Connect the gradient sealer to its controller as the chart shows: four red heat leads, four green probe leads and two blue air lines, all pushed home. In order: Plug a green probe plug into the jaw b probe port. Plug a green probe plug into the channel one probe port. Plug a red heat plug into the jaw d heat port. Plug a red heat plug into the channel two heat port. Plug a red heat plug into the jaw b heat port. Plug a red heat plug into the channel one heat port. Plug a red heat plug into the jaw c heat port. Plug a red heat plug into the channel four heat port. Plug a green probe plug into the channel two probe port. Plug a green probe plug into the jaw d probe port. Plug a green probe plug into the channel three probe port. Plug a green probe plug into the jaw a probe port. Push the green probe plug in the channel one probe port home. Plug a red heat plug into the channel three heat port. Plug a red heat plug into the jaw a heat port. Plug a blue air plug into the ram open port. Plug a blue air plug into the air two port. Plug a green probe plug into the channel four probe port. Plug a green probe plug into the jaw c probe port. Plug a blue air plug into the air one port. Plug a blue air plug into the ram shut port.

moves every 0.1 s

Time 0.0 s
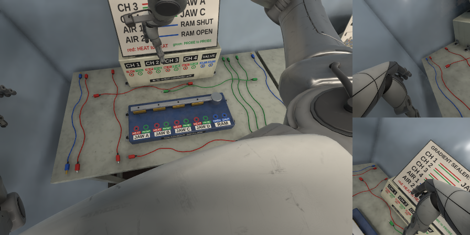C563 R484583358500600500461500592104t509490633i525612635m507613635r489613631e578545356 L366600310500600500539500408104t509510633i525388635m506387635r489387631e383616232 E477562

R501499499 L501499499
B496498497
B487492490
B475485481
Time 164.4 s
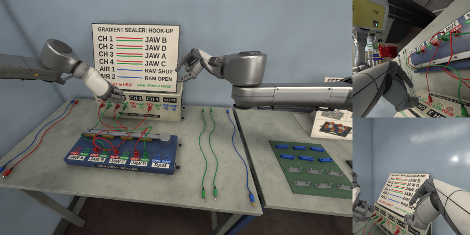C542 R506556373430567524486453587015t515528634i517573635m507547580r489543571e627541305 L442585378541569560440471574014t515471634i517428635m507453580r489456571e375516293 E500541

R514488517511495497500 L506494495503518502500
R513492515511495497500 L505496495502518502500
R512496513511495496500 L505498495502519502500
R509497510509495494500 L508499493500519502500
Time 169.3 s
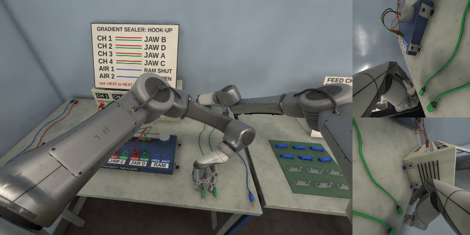C542 R543635425511577563401500517015t515528634i517573635m507547580r489543571e601559322 L527636304494576436600500491014t515471634i517428635m507453580r489456571e484553322 E500541

R501511500500502500500 L499515498500503500500e500522497
R499512499500502500500 L499512497e500521498
R499509499 L499507499501501500500e499516499
R499507498501501499500 L499503499e499508499
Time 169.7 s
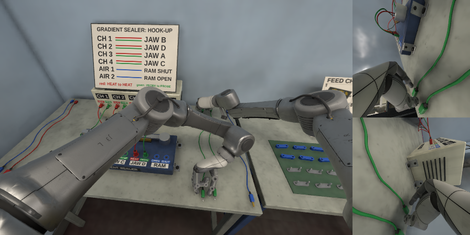C542 R544640426512577563402500519015t515528634i517573635m507547580r489543571e600563322 L527641304492576436599500488014t515471634i517428635m507453580r489456571e484561321 E500541

R499504498
R499501498500500500500
hold
R499499499
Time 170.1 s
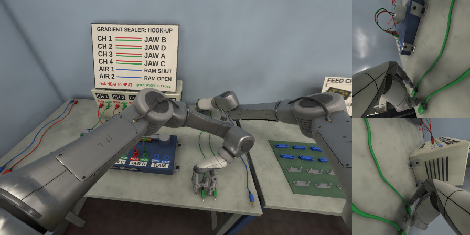C542 R544642425513577563402500519015t515528634i517573635m507547580r489543571e600564322 L527641304492576436599500488014t515471634i517428635m507453580r489456571e484561321 E500541

hold
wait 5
Rt500502500i499498500 Lt501496500i500502500
Rt501503500i500496500 Lt501494500i500504500
hold
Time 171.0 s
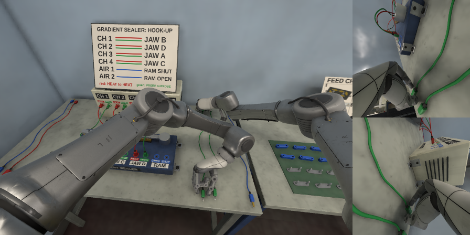C542 R544642425513577563402500519012t515531634i516571635m507547580r489543571e600564322 L527641304492576436599500488009t516467634i517430635m507453580r489456571e484561321 E500541

R499499498t500503500i500496500 Lt501495500i500504500
Ri500496500 Lt501495500i500504500
R499499499t500502500i500496500 Li500504500
Rt501503501i501495500 Lt501495500i500504500
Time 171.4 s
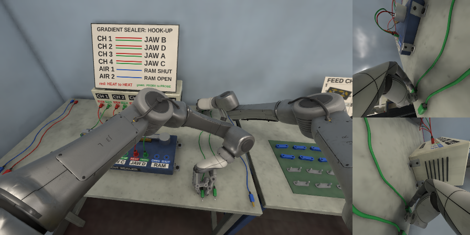C542 R544642425513576563402500519008t516533634i516567636m507547580r489543571e600564322 L527641304492576436599500488002t516462634i517434635m507453580r489456571e484561321 E500541

Ri501495500 Lt501496500i501504500
Rt501503500i501494500 Lt501494498i501506498
Rt501505500i501494500 Lt502479491i504521491m500500497r500500497
Rt501505500i501493500 Lt504465482i506533482
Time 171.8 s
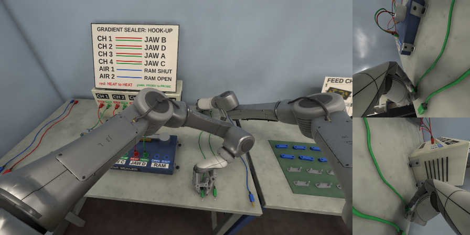C542 R543641426513576563402500519002t516537635i517563637m507547580r489543571e600564322 L527641304492576436599500488000t517459634i518437635m507452578r489456570e484561321 E500541

Rt500501500i500496499 Lt505461479i507537479m500500496r500500497
Rt501515495i503482493m500500499r500500499 Lt505462479m500500497r500500497
Rt503530486i506469483m500500496r500500497 Lt505463480m500500497r500500497
Rt505540479i508461476 Lt505463480m500500497r500500497
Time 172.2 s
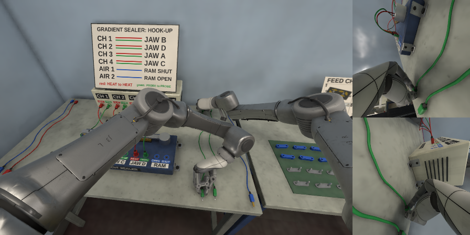C542 R544641426513576563402500519000t516538634i517560636m507547578r489543570e600564322 L527641304492576436599500488000t517458634i518437635m507452575r489456566e484561321 E500541

Rt505539479m500500497r500500497 Lt505463480m500500497r500500497
Rt505539479i508460476m500500497r500500497 Lt505463480m500500497r500499497
Rt505538480m500500497r500500497 Lt505463480m500500497r500499497
Rt505538480m500500497r500500497 Lt505463480m500500497
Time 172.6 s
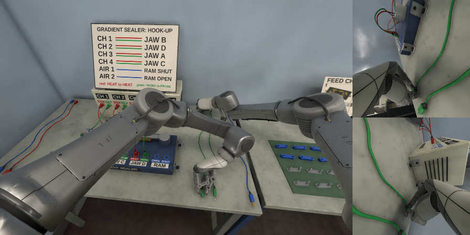C542 R544641426513576563402500519000t517540634i518561636m507547574r489543566e600564322 L527641304492576436599500488000t517458634i518437635m507452571r489455562e484561321 E500541

Rt505538480m500500497r500501497 Lt505463480m500500497r500499498
Rt505538480m500500497r500501497 Lt505463480m500499497
Rt505538480m500500497r500501497 Lt505463480r499499499
R499497498t505538480m500500497r500501498 L499497500t505463480
R499492497t505538480m500501498 L498492501t505463480i507537479
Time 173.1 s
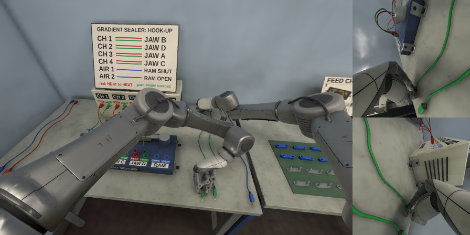C542 R544641425513577563402500519000t517540634i518561636m507547570r489545561e600564322 L527641304492576436599500488000t517458634i518437635m507451567r489454560e484561321 E500541

R499485495t504535482i508462478m500501498r500502499 L497485502t505463480
R499478493500500500500t503528488i506469484m500501498r500501498 L495480503501500499500t505463480
R498470490500500501500t502520493i504476490m500501498r500501498 L491476505502500499500t505463480e491475505
R498464487499499502500t502518494i504479492r499501499 L485471508503499499500t505463480e489465507
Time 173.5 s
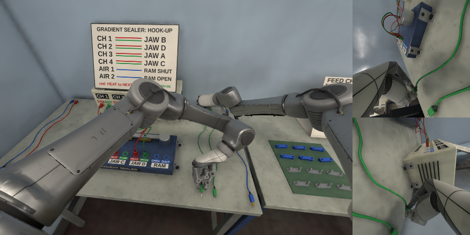C542 R543633423512576563402500519000t517539634i517560636m507549567r489546560e604556321 L525634306493578437599500488000t517458634i518437635m507451567r488454560e481554323 E500541

R498460485499499503500t502520492i504478490 L481469509504499499500t505463480
R499459483499499503500t503525490i503474488m500500501 L478468510505499499500t505463480
R499459482498499504500t504529487i501471484r500500501 L476469511506499499500t505463480
R498459482498498504500t504533485i504467482 L474470512506499498500t505463480
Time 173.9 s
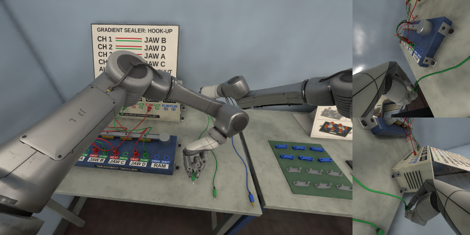C542 R543616416508578562402495518000t516538634i518560636m507549567r488547559e610541317 L517621311495583444599499489000t517458634i518437635m507451567r488454560e470539327 E500541

R499459481498498505500t505537482i507464480 L471471511507499498500t505463480e473463501
R499460480498498505500t506540479i509461476 L470472511508499498500t505463480e476455496
R499460478498498506500t506540479i508461476 L469473511509499498500t505463480e475458494
R498460478498498507500t505539479 L468473512510498498500t505463480e468465494
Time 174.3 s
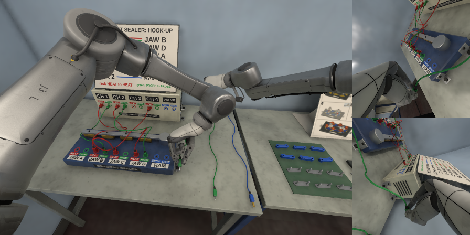C542 R543598407500579561402488515000t517539634i517560636m507549568r489547560e617529310 L504609317500589455599496491000t517458634i518437635m507451567r488454560e458520326 E500541

R498462478498497507500t506539479 L466474512512498498500t505463480
R497463477497497508500t506539480 L465476511513498497500t505463480
R498465477497497509500t506539480 L465478510514498497500t505463480
R498468478497497509500t506539480 L467480509514498497500t505463480
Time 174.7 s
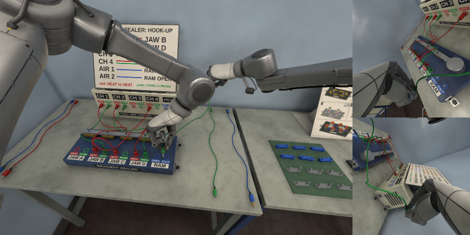C542 R542583398488581558404477512000t517539634i517560636m507549568r489547560e624522302 L490599323506596473599492493000t517458634i518437635m507451567r488454560e441506321 E500541

R498473479497497509500t506539480 L470483507514498497500t505463480
R497477481498497509500t506539480 L472486506514498497500t505463480
R498481483498497508500t506539480 L474489505514498497500t505463480e471490489
R498484484497497509500t506539480 L476491504514498497500t505463480e473491489
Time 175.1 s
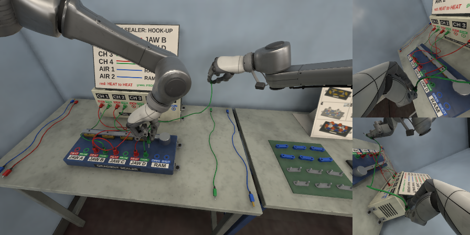C542 R541572390476580555407465510000t517539634i517560636m507549568r489547560e630522296 L478593328511599494599488494000t517458634i518437635m507451567r488454560e426498315 E500541

R496488484497496509500t505536482i508463479 L477494503515497497500t505463480
R497491484497496510500t505537481i508462478 L478496502516497496500t505463480
R498493487498498508500t506539480i509461476 L484497500513498497500t505463480
R498496493499499504500t506539480 L492498499507499499500t505463480
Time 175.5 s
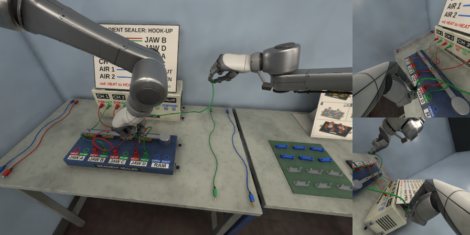C542 R540568383463578550412453507000t517539634i517560636m507549568r489547560e635526292 L470591330517597516599484494000t517458634i518437635m507451567r488454560e417494310 E500541

Rt505536482i508463479 Lt505463480
R499500500t504529488i506470485m500500499r500500499 Lt505463480
Rt502521492i504478490m500500498 Lt505463480
Rt502518494i503480492m500500499 Lt505463480
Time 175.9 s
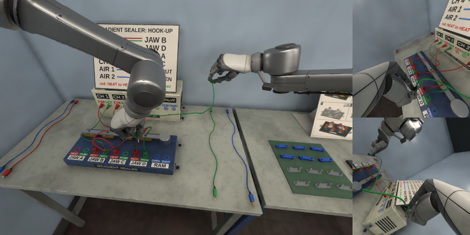C542 R539568383462578549412452507000t517538634i518560636m507549567r489547559e635527292 L469591330517597518599484494000t517458634i518437635m507451567r488454560e417493310 E500541

Rt502519493 Lt505463480
R498499498t503519493m500500501 L499499497t505463480
Rt503520493r500500501 Lt505463480
Rt502519493 Lt505463480
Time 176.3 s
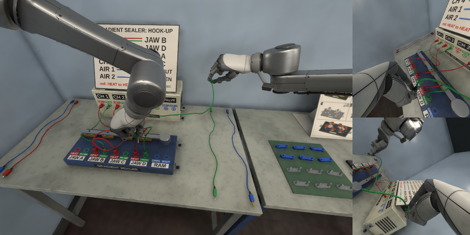C542 R539568383462578549412452507000t517538634i517560636m507549567r489547559e635527292 L469591330517597518599484495000t517458634i518437635m507451567r488454560e417493310 E500541

Rt502519493 Lt505463480
Rt502519493 Lt505463480
Rt502519493 Lt505463480
Rt502519493 Lt505463480 B500505500
Rt502519493 Lt505463480 B501516501
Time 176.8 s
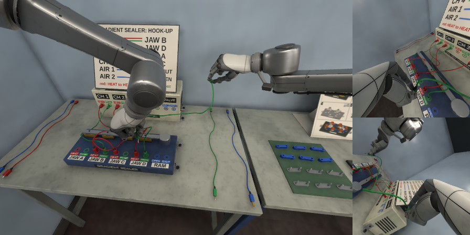C542 R539569383461578549412452507000t517538634i517560636m507549567r489547560e634527292 L469591330516597518599484495000t517458634i518437635m507451567r488454560e416493310 E500541

Rt502519493 Lt505463480 B502528503
R492498499t502519493 Lt505463480 B502539504
Rt502519493 Lt505463480 B503549505
Rt502519493 L497499499500500499500t505464480 B503557505
